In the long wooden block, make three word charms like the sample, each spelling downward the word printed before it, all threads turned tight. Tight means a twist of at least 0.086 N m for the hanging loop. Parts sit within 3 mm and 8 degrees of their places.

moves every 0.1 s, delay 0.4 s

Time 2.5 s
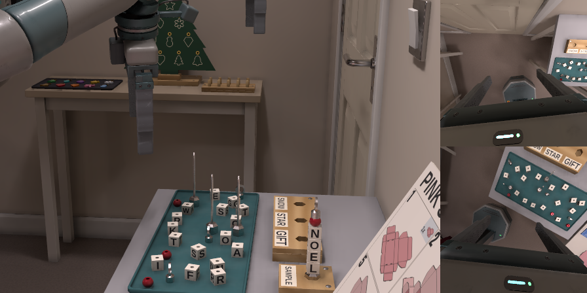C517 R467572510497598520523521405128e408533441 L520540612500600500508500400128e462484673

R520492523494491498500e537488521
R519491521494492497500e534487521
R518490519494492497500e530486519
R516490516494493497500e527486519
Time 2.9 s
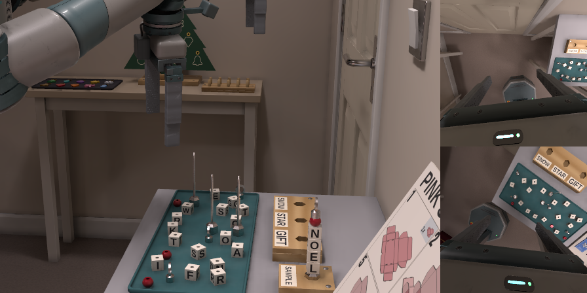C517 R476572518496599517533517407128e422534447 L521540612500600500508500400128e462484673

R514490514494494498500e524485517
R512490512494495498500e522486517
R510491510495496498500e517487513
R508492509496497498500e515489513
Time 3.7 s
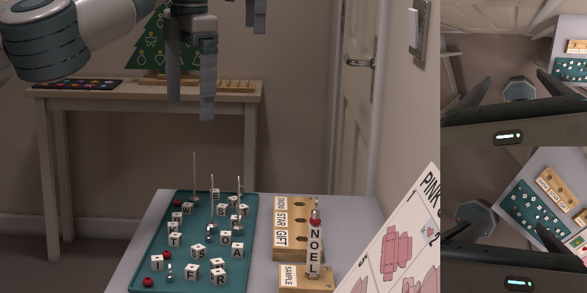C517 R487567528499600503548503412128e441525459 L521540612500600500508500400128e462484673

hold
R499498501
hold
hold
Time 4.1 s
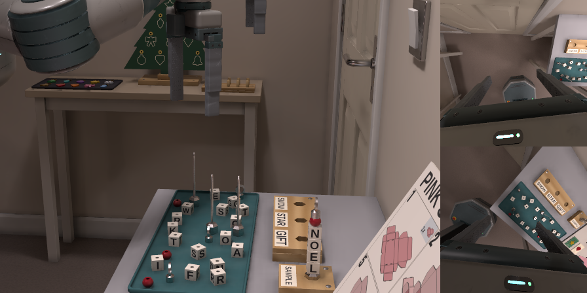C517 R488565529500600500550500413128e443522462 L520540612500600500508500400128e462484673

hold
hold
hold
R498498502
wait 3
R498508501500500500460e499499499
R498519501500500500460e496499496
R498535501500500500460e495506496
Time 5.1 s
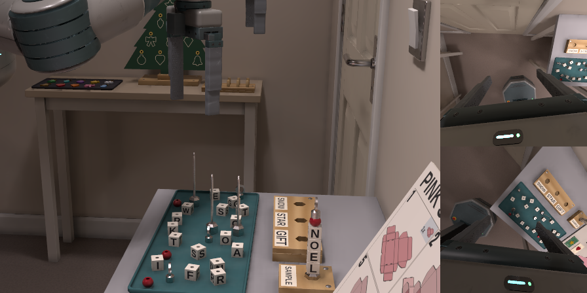C517 R488565530500600500550500413128e444522462 L520540612500600500508500400128e462484673

R499545500500500500460e494515495
R498546500500500500460e496519498
R499538500500500499478
R499522501
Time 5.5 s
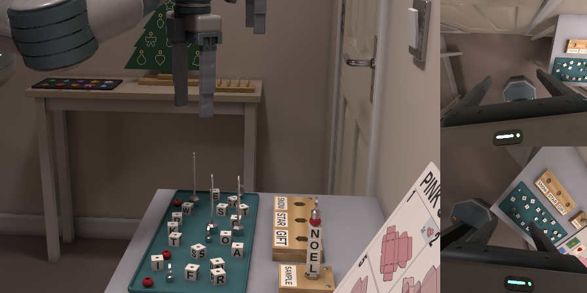C517 R488569530500600500550500413077e443522461 L520540612500600500508500400128e462484673

hold
hold
R499499501500500500500
hold
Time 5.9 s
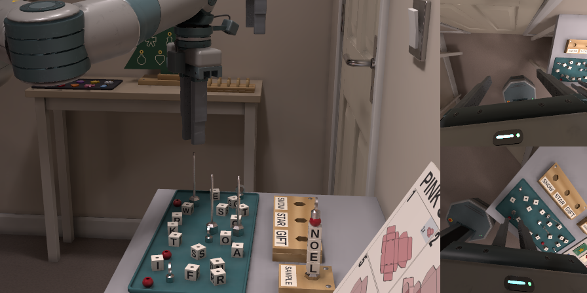C517 R488583529500600500550500413026e441526460 L521540612500600500508500400128e462484673

hold
R499508501
R499518502
R499525502
R499526501
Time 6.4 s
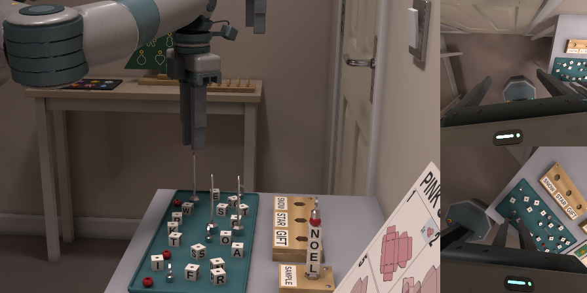C517 R488585530500600500550500413026e441527460 L520540612500600500508500400128e462484673

R499521501
R499516501
R499509501
hold
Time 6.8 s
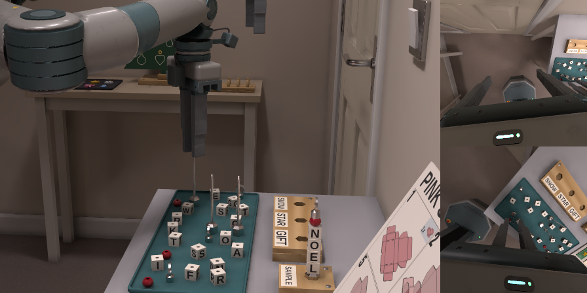C517 R488589530500600500550500413026e441530460 L520540612500600500508500400128e462484673

hold
R499499501500500500474
hold
hold
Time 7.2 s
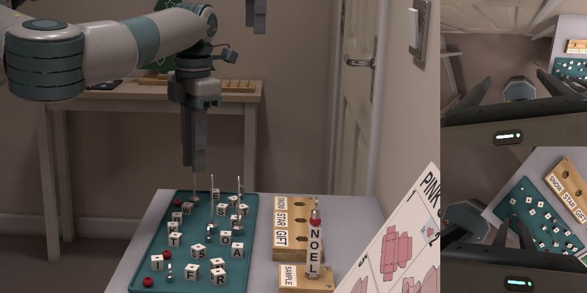C517 R488596530500600500550500413026e440532460 L520540612500600500508500400128e462484673

hold
hold
hold
R504491500500501500500
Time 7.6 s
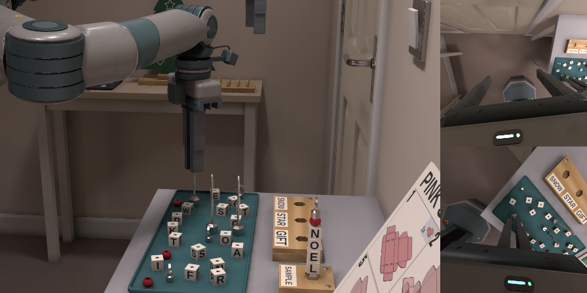C517 R488596530500600500550500413003e440533460 L520540612500600500508500400128e462484673

R511484498500504500500
R527478495500510500500
R543477492500516500500
R555477490500520499500
R561479489500522499500
R564483488499523499500
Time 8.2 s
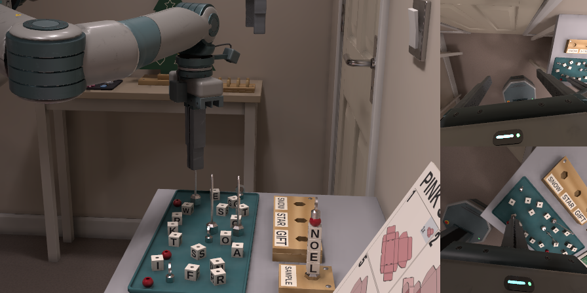C517 R489594530500600500549500413002e441532460 L520540612500600500508500400128e462484673

R565489488499524499500
R565496488499524499500
R563503488499523498500
R552506490499519498500
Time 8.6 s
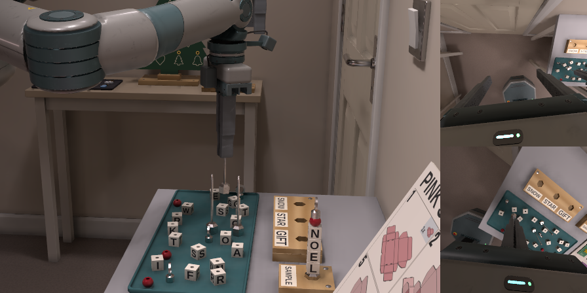C517 R505587526499600501530501405002e447529465 L521540612500600500508500400128e462484673

R540507492499515498500
R523504496
hold
hold
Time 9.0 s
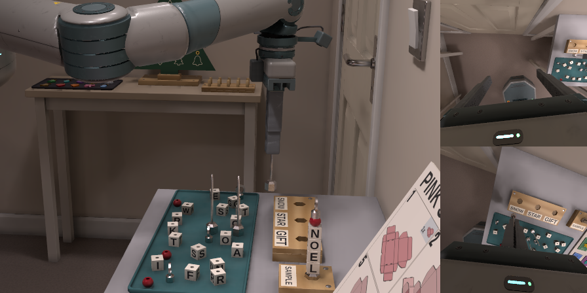C517 R527585522499600501504501400002e456528476 L521540612500600500508500400128e462484673

hold
hold
hold
R499502501
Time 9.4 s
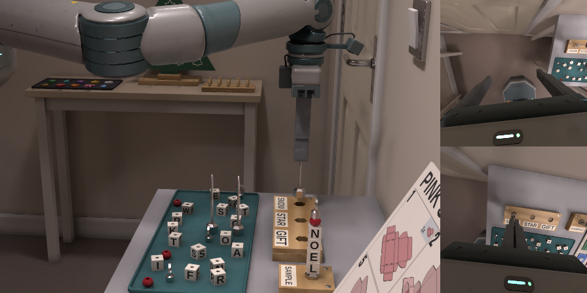C517 R537588520500600500491500400002e461528482 L521540612500600500508500400128e462484673

R499505501500501500500
R499507501
R499507501
R498507501
R498506501
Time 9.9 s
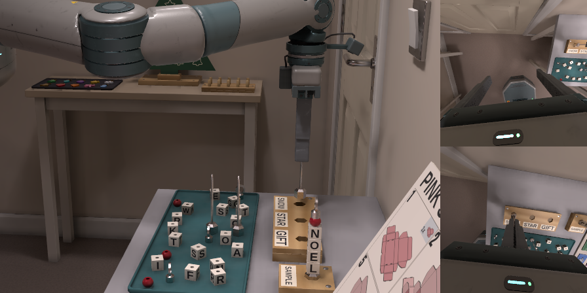C517 R537588520500600500491500400002e461528482 L521540612500600500508500400128e462484673

R498504501
hold
hold
hold
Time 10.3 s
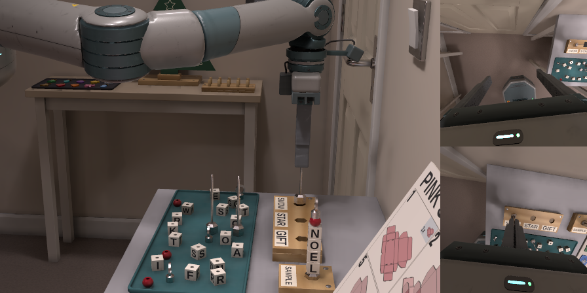C517 R538591520500600500490500401002e461529483 L521540612500600500508500400128e462484673

R499501501
R499504501
hold
R499502501500500500524
hold
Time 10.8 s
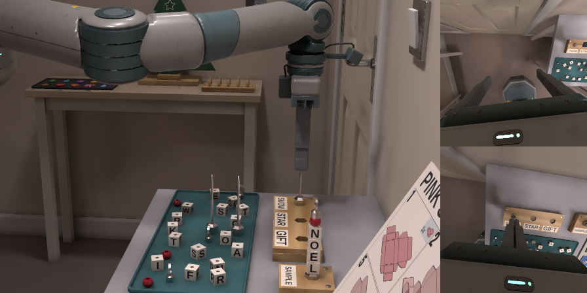C517 R537592520500600500490500401002e460530482 L520540612500600500508500400128e462484673

hold
hold
R498497500
R498489500
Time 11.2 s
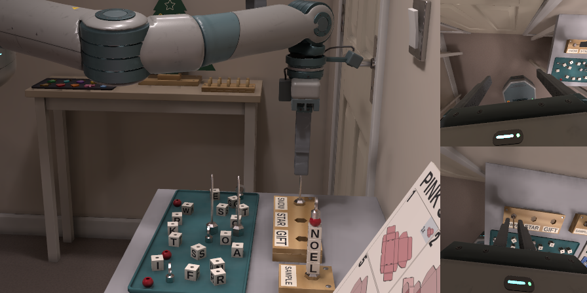C517 R537593520500600500490500401027e460531483 L520540612500600500508500400128e462484673

R494481500
R478477500500501500500
R460480497500503500500
R448486487500506500500e471495460
R444491476500508500500
R444494468500509501500
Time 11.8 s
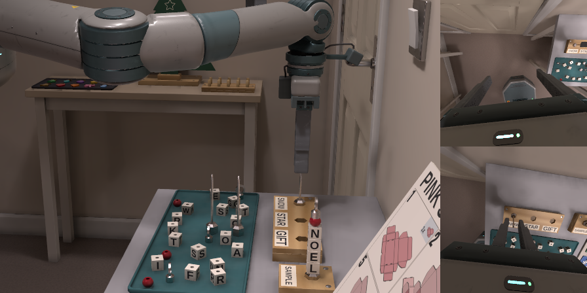C517 R537591520500600500490500401026e460530482 L521540612500600500508500400128e462484673

R444495466500510501500
R445496465500510501500
R447496466500510501500
R455496471501508501500
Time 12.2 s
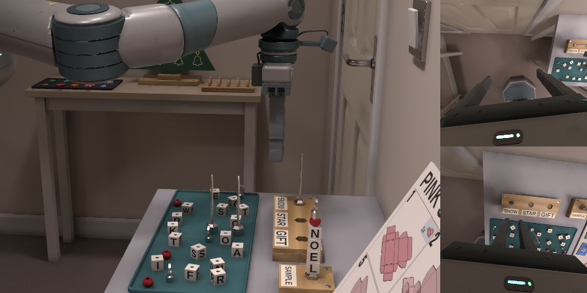C517 R523586517501600500485500401026e452528470 L520540612500600500508500400128e462484673

R465496478500506501500
R478498487500504501500
hold
hold
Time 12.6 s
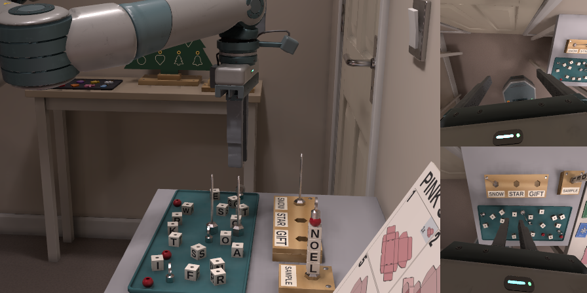C517 R506585505501600500474500403026e436527456 L520540612500600500508500400128e462484673

hold
hold
hold
R499508501
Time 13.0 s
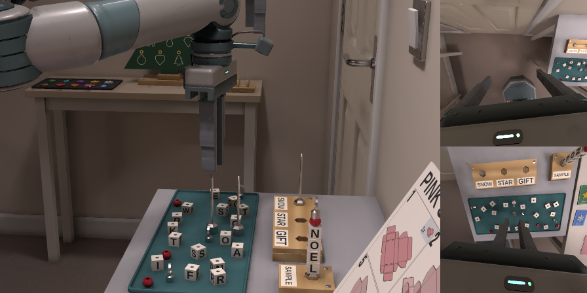C517 R497584499501600500469500405026e428526450 L520540612500600500508500400128e462484673

R499518501
R499526501
R499526501
R499522500
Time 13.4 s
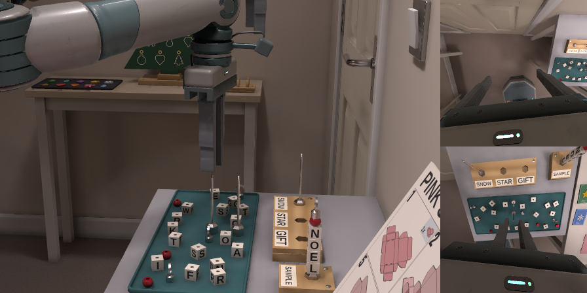C517 R497584499500600500468500405026e428526450 L520540612500600500508500400128e462484673

R499516501
R498509501
hold
R499500501
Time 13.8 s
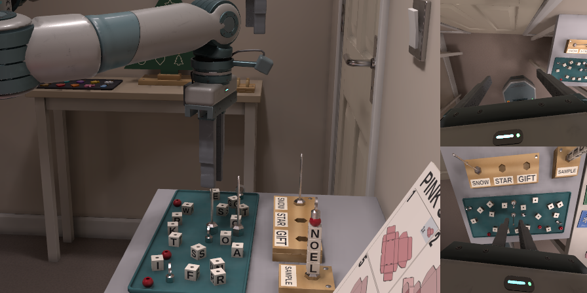C517 R497592499500600500468500405026e428529450 L521540612500600500508500400128e462484673

R499499500500500500474
hold
hold
hold
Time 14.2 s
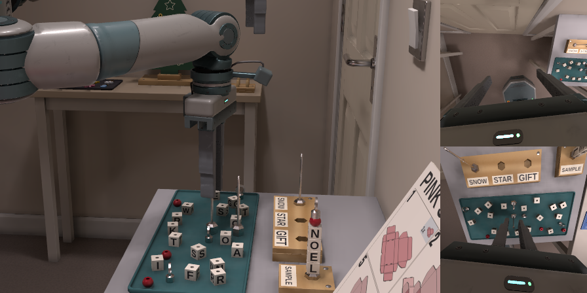C517 R497596499500600500468500405026e427530450 L520540612500600500508500400128e462484673

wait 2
R499488501
R499475501
R501456501
R501443501
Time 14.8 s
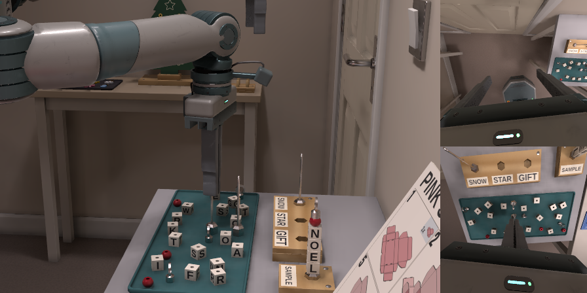C517 R497596499500600500468500405002e427530450 L520540612500600500508500400128e462484673

R505435502500499500500e512477506
R509434502500498500500
R521441502500497500500
R534453503500495500500
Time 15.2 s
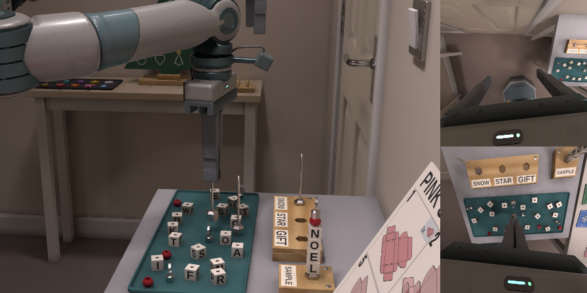C517 R497588499500600500468500405002e427528450 L521540612500600500508500400128e462484673

R547478504500494500500
R554503504499492500500
R554526504499491499500
R551539504499491499500
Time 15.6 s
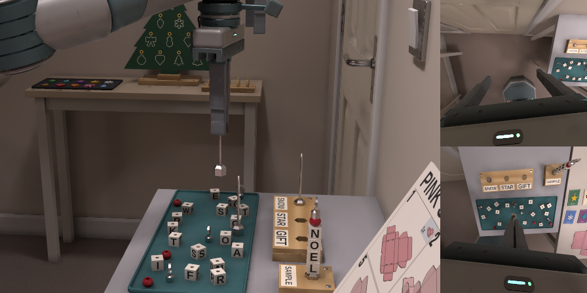C517 R501567499500600501471501404002e432521452 L520540612500600500508500400128e462484673

R547547503499491499500
R542550503499491499500
R535544502499493498500
R526535502499494498500
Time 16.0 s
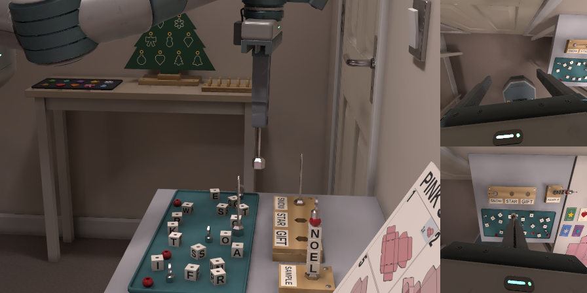C517 R519568500499600501479500402002e444520462 L521540612500600500508500400128e462484673

R516521501
R507510501500498499500
hold
hold
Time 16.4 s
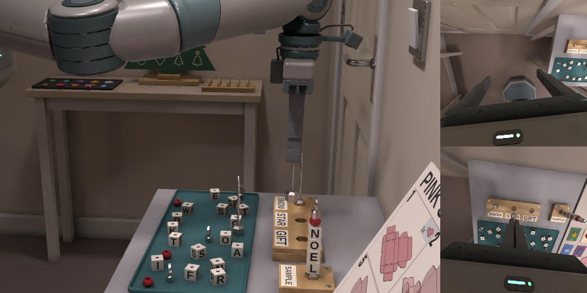C517 R533583501499600500488500401002e453525471 L521540612500600500508500400128e462484673

hold
R499502501
R499506501
R498508501
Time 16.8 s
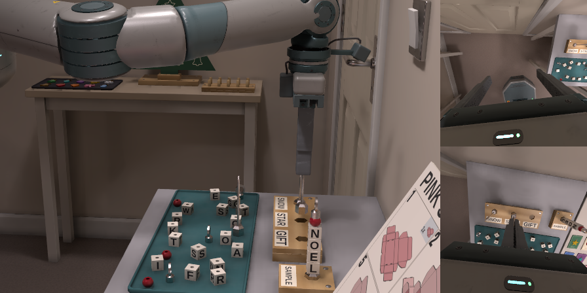C517 R536587501500600500491500400002e455527474 L520540612500600500508500400128e462484673

R498508501
R498507501
R499506501
hold
R499501501
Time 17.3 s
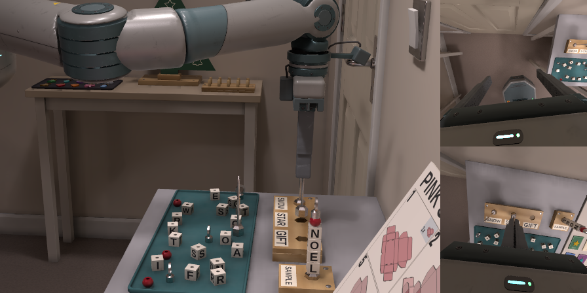C517 R536589501500600500491500400002e455528474 L521540612500600500508500400128e462484673

hold
hold
hold
R498501501
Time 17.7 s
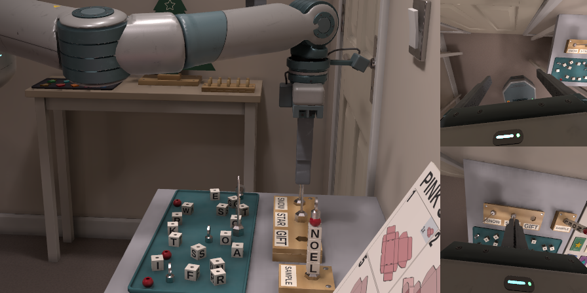C517 R536592501500600500491500400002e455529474 L520540612500600500508500400128e462484673

R499504501
R499504501
R499502501500500500524
hold
hold
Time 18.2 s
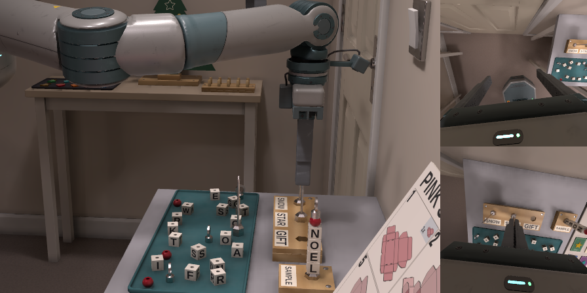C517 R536592501500600500491500400002e454529474 L520540612500600500508500400128e462484673

hold
R498497501
R497488501
R492478501500502500500
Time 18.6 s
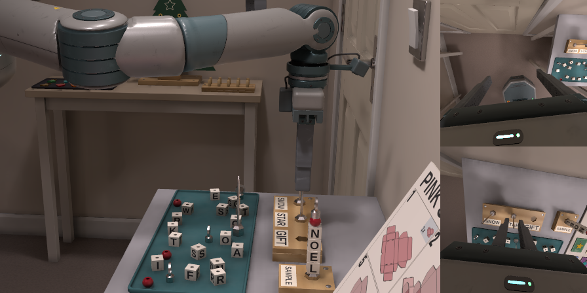C517 R536594501500600500491500400026e454530474 L520540612500600500508500400128e462484673

R474475501500506499500
R454479499500511500500
R439486494500518500500
R435489489500522500500
R444493488500522501500
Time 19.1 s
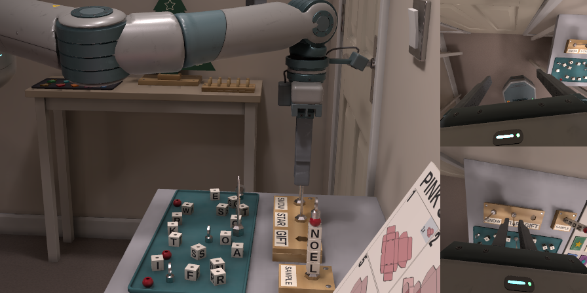C517 R535590501500600500490500401026e454529474 L521540612500600500508500400128e462484673

R458494491500518501500
R475496495
hold
R495499500
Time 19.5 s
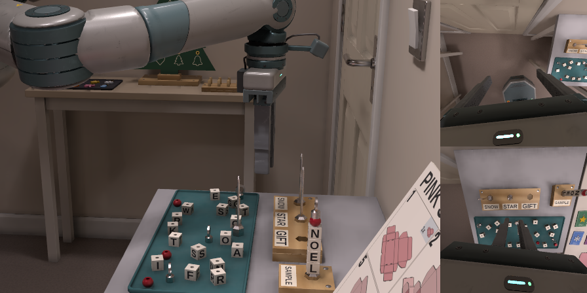C517 R516585499501600500471500404026e443528461 L520540612500600500508500400128e462484673

hold
hold
hold
R498508501
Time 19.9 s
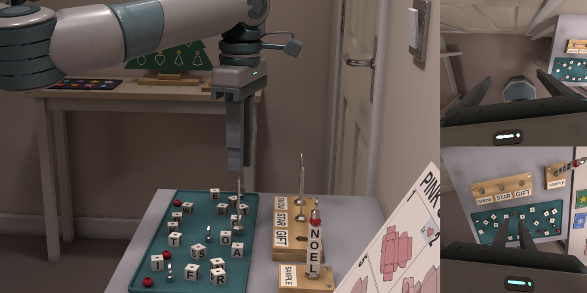C517 R508584497500600500459500409026e435527455 L520540612500600500508500400128e462484673

R498518501
R498526501
R499526500
R499522501
R499516501
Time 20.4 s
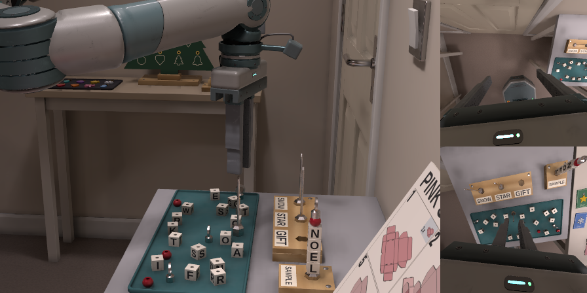C517 R508585497500600500459500409026e435528455 L520540612500600500508500400128e462484673

R498509501
hold
R499500501
R499499501500501500474
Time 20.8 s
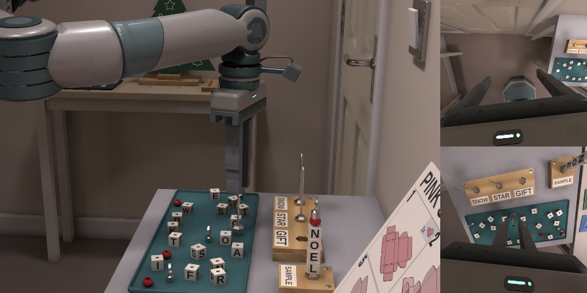C517 R508594497500600500459500409026e434531455 L521540612500600500508500400128e462484673

hold
hold
hold
hold
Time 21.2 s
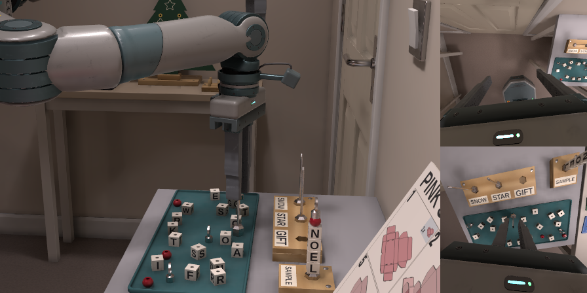C517 R508596497500600500459500409024e434532455 L520540612500600500508500400128e462484673

hold
R503490498500498500500
R510483494500496500500e508491505
R526475486500490499500
R540475479500485499500
R552479473500481499500
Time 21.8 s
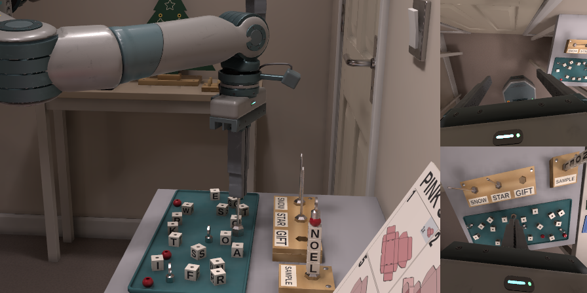C517 R508596497500600500458500409002e434532455 L520540612500600500508500400128e462484673

R555486470499480500500
R548493473499482499500
R537498479498486499500
R521500487499491499500
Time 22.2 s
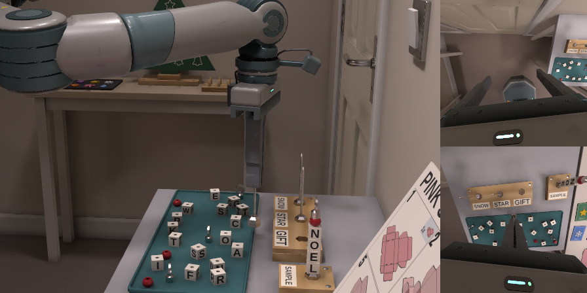C517 R517589492500600501469501405002e437529457 L520540612500600500508500400128e462484673

hold
hold
R500498500499500499500
hold
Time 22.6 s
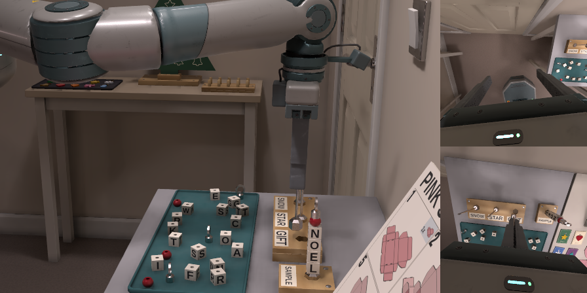C517 R532587483499600501488501401002e448526466 L521540612500600500508500400128e462484673

hold
hold
R498502502
R498506502
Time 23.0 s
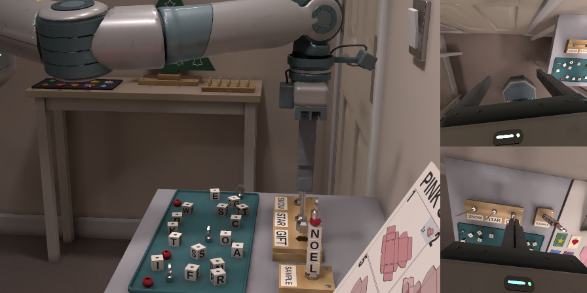C517 R534587482500600500491500400002e449526468 L520540612500600500508500400128e462484673

R498508502
R499508501
R499507501
R499506501
hold
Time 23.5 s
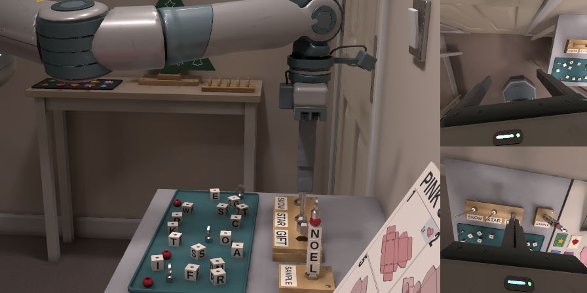C517 R534588483500600500490500400002e449527468 L520540612500600500508500400128e462484673

R498501501
hold
hold
hold
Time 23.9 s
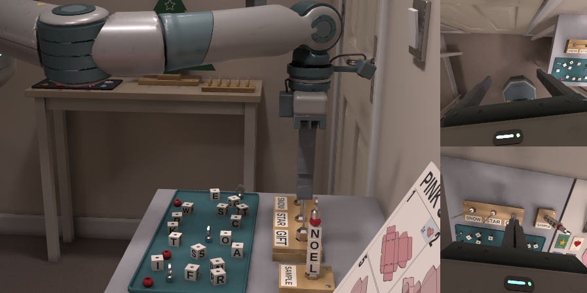C517 R534591483500600500490500400002e449528468 L521540612500600500508500400128e462484673

R499501501
R499504501
R499504501
R499502501500500500524
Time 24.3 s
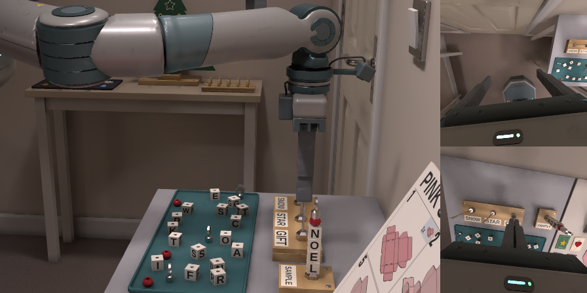C517 R534592483500600500490500400002e449528468 L521540612500600500508500400128e462484673

hold
hold
hold
R498496501
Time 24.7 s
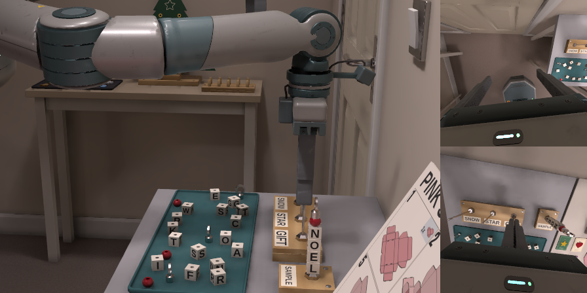C517 R534593483500600500490500400003e449529468 L520540612500600500508500400128e462484673

R496487501
R491479502
R474479508500501500500
R457488516500502500500
R446501527500504500500
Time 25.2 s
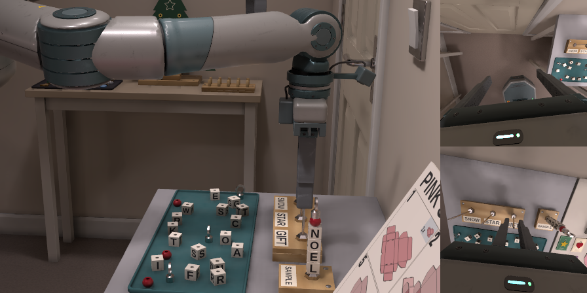C517 R534594483500600500490500400026e449529468 L521540612500600500508500400128e462484673

R444512537501506500500
R446518544501507501500
R448521547501507501500
R449521548501507501500
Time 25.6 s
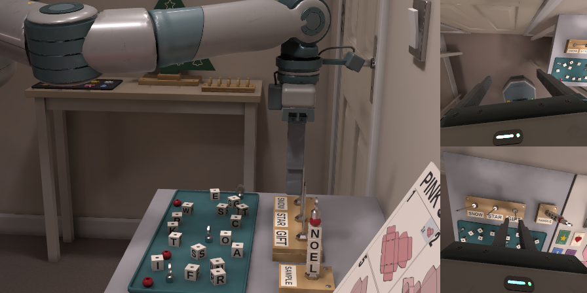C517 R528588485500600500489500401026e445527463 L521540612500600500508500400128e462484673

R449521548501507501500
R448521547501507501500
R449521546501507501500
R456518540501506501500
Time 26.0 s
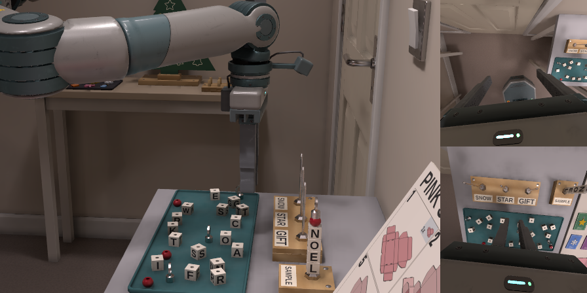C517 R510593497501600499483500402026e436530456 L520540612500600500508500400128e462484673

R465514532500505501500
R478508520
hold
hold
